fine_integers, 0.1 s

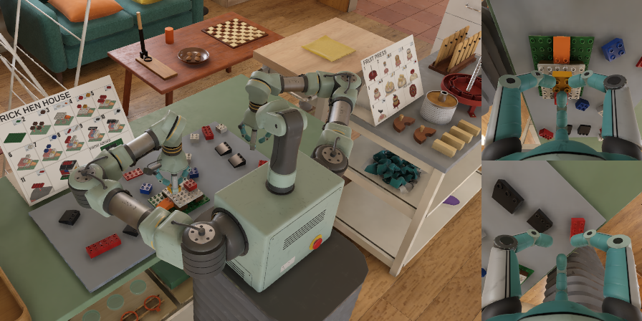R 402 -314 951, 0 1 -100, -99 -13 0, 32, tips 0 -24 133, 21 12 133, -21 12 133. L 429 18 930, 1 1 -100, 87 50 1, 22, tips 0 20 132, 17 -9 133, -16 -9 133. Base. Camera -456 632 1965, 53 -54 -65, -68 -73 6
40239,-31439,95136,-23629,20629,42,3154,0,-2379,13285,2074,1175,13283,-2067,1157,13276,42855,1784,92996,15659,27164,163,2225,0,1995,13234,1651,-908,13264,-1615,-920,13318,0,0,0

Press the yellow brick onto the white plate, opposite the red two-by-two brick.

40233,-31458,95134,-23647,20602,19,3171,0,-2373,13289,2067,1168,13244,-2079,1154,13286,42855,1789,92007,15612,27181,225,740,0,1053,12679,251,-204,12267,-215,-116,12221,-5,-4,2
